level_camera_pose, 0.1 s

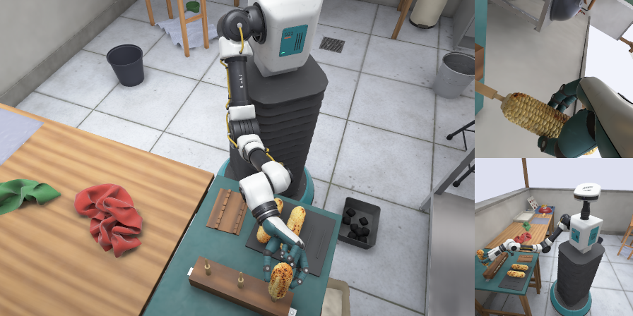R 103 783 252, -24 23 -94, 97 1 -24, 41, tips 15 18 124, 24 74 125, 6 74 125, -10 43 56, -22 41 51. Base. Camera 989, 0 79 61, 100 0 0
R526696313476523406597501476041t500500500i500500500m500500500r500500500l500500500 B500500500

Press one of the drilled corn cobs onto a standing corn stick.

R526699313476523406597501476026t503540487i498479495m500481494
